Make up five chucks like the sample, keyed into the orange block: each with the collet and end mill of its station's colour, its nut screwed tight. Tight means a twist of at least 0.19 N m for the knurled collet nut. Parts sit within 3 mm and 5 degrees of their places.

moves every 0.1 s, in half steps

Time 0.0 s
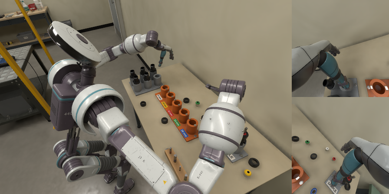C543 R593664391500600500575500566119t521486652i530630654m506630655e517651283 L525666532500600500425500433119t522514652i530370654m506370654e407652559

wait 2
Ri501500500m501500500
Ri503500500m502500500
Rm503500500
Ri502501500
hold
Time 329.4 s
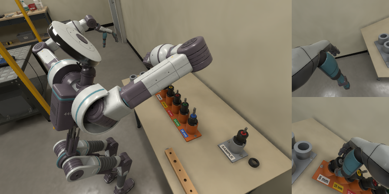C543 R519688498501600499588500548056t521520653i534596655m509596654e543583394 L401647605500600500425500434119t522514652i530370654m506370654e285623536

R500500498502398502500e526516388
R502500498502406502500
R502498500502418502500e509506434
R502500500502436502500
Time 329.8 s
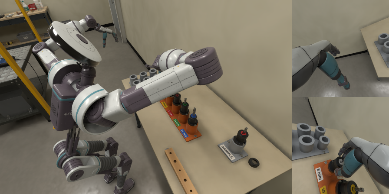C543 R518688498502600499544500590056t521520653i534596655m509596654e546585376 L401647605500600500425500434119t522514652i530370654m506370654e285623536

R502500500501450504500e491476481
R502502500501454504500
R502498502500454502500
R502500500500454500500e512526486
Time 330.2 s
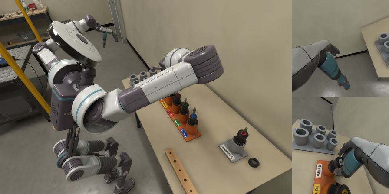C543 R519688498501600500503500600056t521520653i534596655m509596654e545581374 L401647605500600500425500434119t522514652i530370654m506370654e285623536

R502500500500456502500e528568475
R504502499500456502500e537598469
R504502499500456502500e534604476
R502500500500454502500e530604483
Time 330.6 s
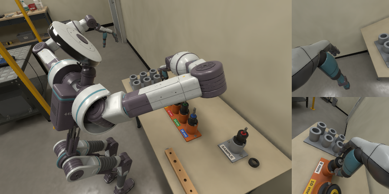C543 R519688498501600501471500596056t521520653i534596655m509596654e551598368 L401647605500600500425500434119t522514652i530370654m506370654e285623536

R500502500500446502500
R500502500498438500500
R500502500498432500500
R500502502498424500500e506554550
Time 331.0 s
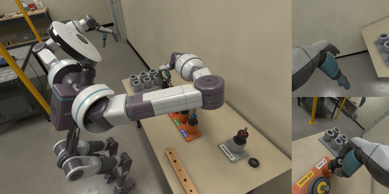C543 R519688498501600501433500575056t521520653i534596655m509596654e555614371 L401647605500600500425500433119t522514652i530370654m506370654e285623536

R500502500498412500500e500542575
R498500502498400500500 Le500500500
R498500502496392501500e488528610
R498506502496390499500e481518617
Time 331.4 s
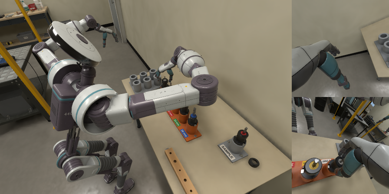C543 R519688497500600502401500514056t521520653i534596655m509596654e554623387 L401647605500600500425500434119t522514652i530370654m506370654e285623536

R499498504496390499500e473498618
R498500500495388497500e468482611
R498500500497388496500e465476605
R498500502497388494500e462456590
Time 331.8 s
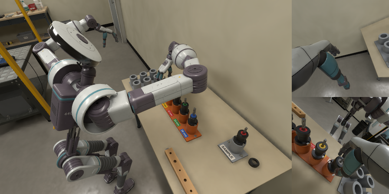C543 R519688498499600503421501438056t521520653i534596655m509596654e549621408 L401647605500600500425500434119t522514652i530370654m506370654e285623536

R498500502497390494500e457428584
R498496502497402494500e460424564 Le500500500
R500496500497430494500
R502502498497458494500
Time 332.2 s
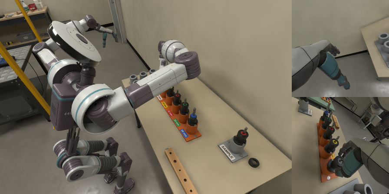C543 R518688498498600501477501403056t521520653i534596655m509596654e542611420 L401648605500600500425500434119t522514652i530370654m506370654e285623536

hold
R502500500
R500500500500500498500
hold
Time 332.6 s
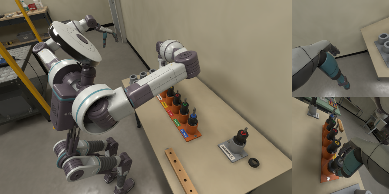C543 R519688498500600501485501401056t521520653i534596655m509596654e542610421 L401647605500600500425500434119t522514652i530370654m506370654e285623536

Rt500503500i500497500m500497500
R500500500500504500500t500505500i500495500m500495500e498492500
Ri500495500
R502500500500504500500t500504500i500495500m500496500
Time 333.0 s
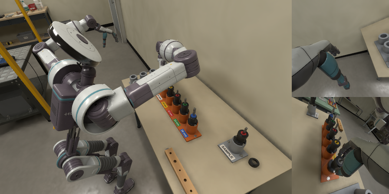C543 R519688498500600501483501401047t521524653i534592655m509592654e541609421 L401647605500600500425500434119t522514652i530370654m506370654e285623536

R502502500500504500500t500503500i500495500m500496500
R502502500500506500500t500503500i500501500m500496500
R500502500500508500500t500499500i500501500m500499500
R500502500500510500500t501510499i499494499m500496499
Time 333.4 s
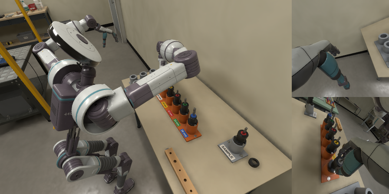C543 R519688498500600501479501402045t521525653i534591655m509589654e542609421 L401647605500600500425500434119t522514652i530370654m506370654e285623536

R500502500500518500500t502522495i499487497m499491497
R502502500500530500500t503532491i498483496m499486495
R502500500500552500500e511508480
R500500498500582500500t504531492i498483497m500486496e518506462
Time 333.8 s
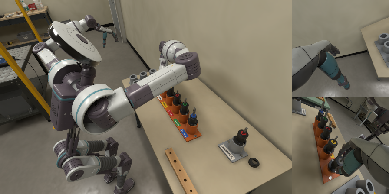C543 R519688498501600501458501409040t520528653i534589654m509587654e543611419 L401647606500600500425500434119t522514652i530370654m506370654e285623536

R500500498500606502500e527508441 Le498496498
R500500498502614502500i498483496e533508417
R502500498502616502500t504531491e534504403
R502500498503616504500e531494395
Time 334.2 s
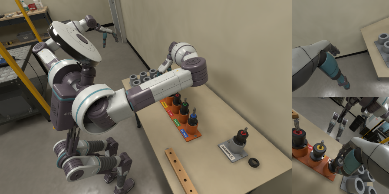C543 R519688498502600500406502466040t520527653i534588655m509587654e549612405 L401647605500600500425500434119t522514652i530370654m506370654e285623536

R502500498503614504500
R500500498502614502500e519476383
R500500498504612501500e508460393
R500500498504604501500
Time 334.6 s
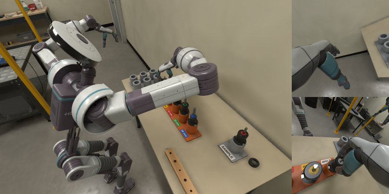C543 R519689498501600499411502546040t520527653i534588655m509587654e552606383 L401647605500600500425500434119t522514652i530370654m506370654e285623536

R500500498504596501500e488430429
R498500500504582501500
R496500501504568499500t506531491e467402487
R496500501502560500500e450380517
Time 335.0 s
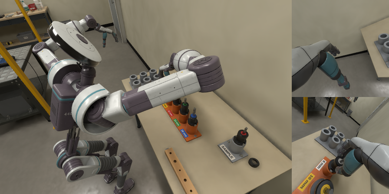C543 R519689498500600500453500588040t520527653i534588655m509587654e548589374 L401647605500600500425500434119t522514652i530370654m506370654e285623536

R496500501502556500500
R496500501502542500500
R496500501500530498500e450420539
R498500500500526498500e471458523
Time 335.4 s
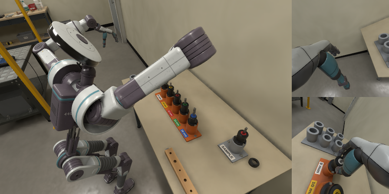C543 R519689498500600500484500599040t520527653i534587654m509587654e536567382 L401647605500600500425500434119t522514652i530370654m506370654e285623536

R496500501500526500500e484476511
R496500501502524500500e487484508
R496500501500524498500
R496500501500524498500e511512490
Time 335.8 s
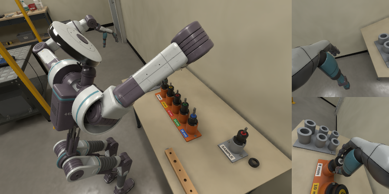C543 R519689498500600500502500600040t521527653i534588655m509587654e534564384 L401647605500600500425500434119t522514652i530370654m506370654e285623536

R496500503500526500500
R498500500502530500500e539558469
R496500501502548500500e552586469
R496498503502568500500e550592483
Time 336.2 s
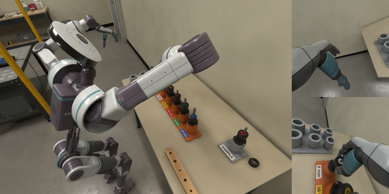C543 R519689497500600500526500596040t521527653i534588654m509587654e541575378 L401647605500600500425500434119t522514652i530370654m506370654e285623536

R498498502502582500500
R496498503500594498500
R495498505500604498500e480490601
R497498505500610498500e467480619
